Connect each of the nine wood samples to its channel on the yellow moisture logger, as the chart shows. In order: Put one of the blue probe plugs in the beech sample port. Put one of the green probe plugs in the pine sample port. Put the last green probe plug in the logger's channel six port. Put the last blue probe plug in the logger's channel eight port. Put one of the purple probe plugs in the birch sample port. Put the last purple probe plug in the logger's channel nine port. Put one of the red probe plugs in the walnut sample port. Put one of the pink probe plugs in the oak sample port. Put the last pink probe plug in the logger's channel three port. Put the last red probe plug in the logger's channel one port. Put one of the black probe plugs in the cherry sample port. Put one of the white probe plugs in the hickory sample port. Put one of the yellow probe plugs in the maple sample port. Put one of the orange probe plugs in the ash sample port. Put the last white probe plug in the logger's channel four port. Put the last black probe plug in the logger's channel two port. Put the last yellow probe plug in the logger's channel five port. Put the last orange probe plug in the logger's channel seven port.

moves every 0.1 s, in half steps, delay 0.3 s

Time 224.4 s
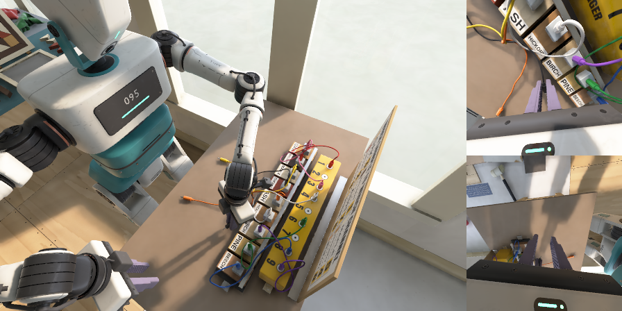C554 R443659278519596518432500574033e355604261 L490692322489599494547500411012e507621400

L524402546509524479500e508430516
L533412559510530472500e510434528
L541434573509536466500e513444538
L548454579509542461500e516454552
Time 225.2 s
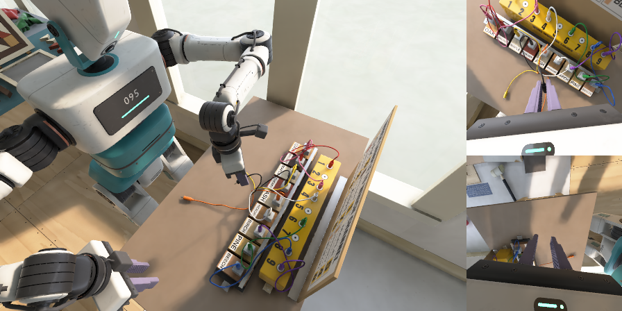C554 R443659278519596518432500574033e355604261 L503656343525597500508498400012e512596411

L612478524494538463500
L614480515491536466500
L616482505488534468500
L615484500487532471500
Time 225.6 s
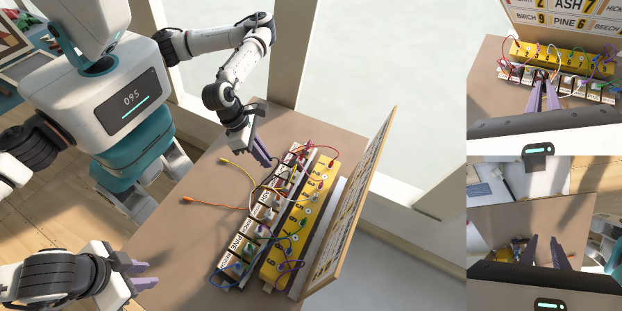C554 R443659278519596518432500574033e355604261 L523651353551585487476499403012e516592429

L614486498485532472500
L612492498483532473500e487528582
L597520499483528477500
L576550498485524481500
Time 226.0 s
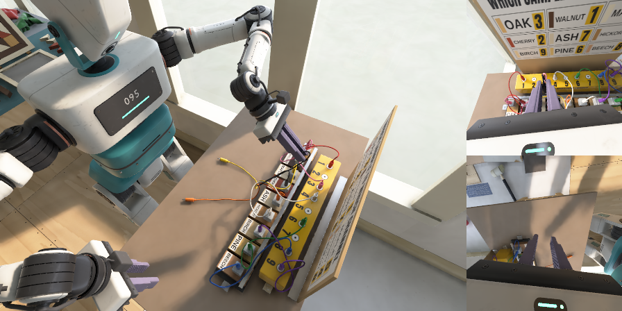C554 R443659278519596518432500574033e355604261 L548648354563570466453500412012e516596449

L552574500488518486500
L533582498491512491500
L518574500493508495500
L508558498
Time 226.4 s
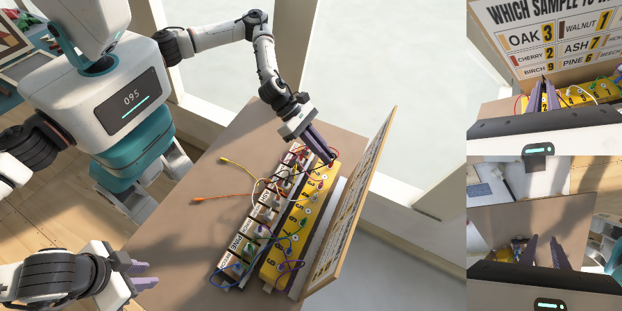C554 R443659278519596518432500574033e355604261 L567654354564555447436501423012e514604463

L503532501
L499510498500500500500
L500500500
hold
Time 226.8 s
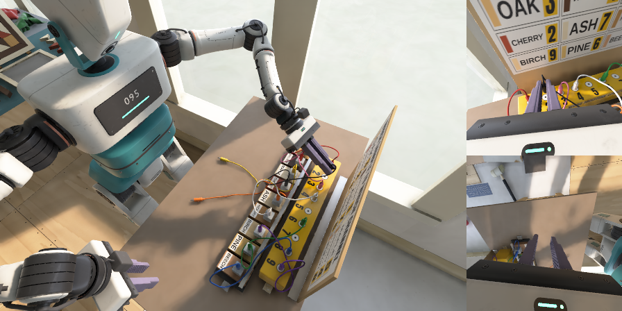C554 R443659278519596518433500574033e355604261 L571668354563551441432500427012e513613464

hold
L504510503
L505520504
L504524503
L502522499
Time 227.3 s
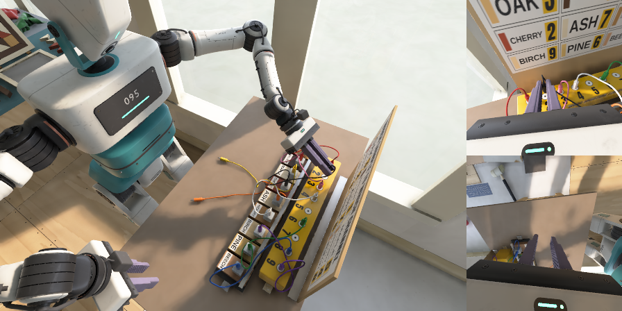C554 R443659278519596518432500574033e355604261 L571669354563551441432500427012e513614464

L502520499
L500520500
hold
hold
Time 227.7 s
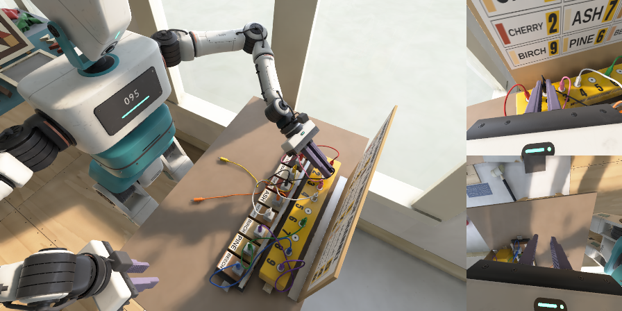C554 R443659278519596518432500574033e355604261 L571673354563550441432500427012e513616464

hold
L502518499505500504500
L502526499506500508500
L504534498506500508500
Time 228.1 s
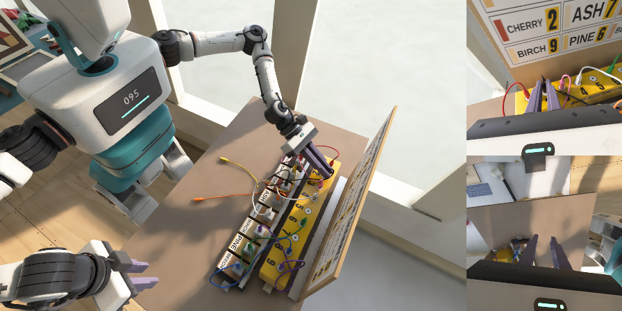C554 R443659278519596518432500574033e355604261 L571674355564550441432500427012e513617464

L504540498507500510500
hold
L502540499505498504500
L501540502495498496500
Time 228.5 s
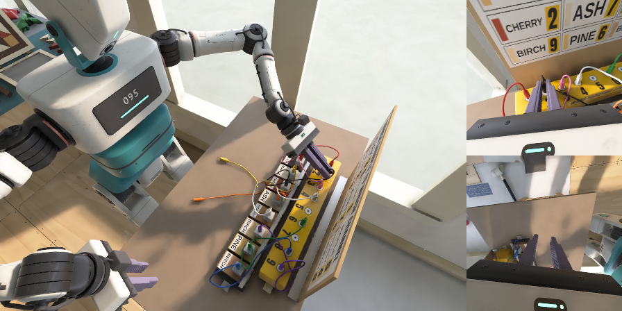C554 R442659278520596518432500574033e355604261 L571674354562552442432500427012e513616463

L499538503488500490500
L499536503492502493500
L499528503500500500500
L500522500
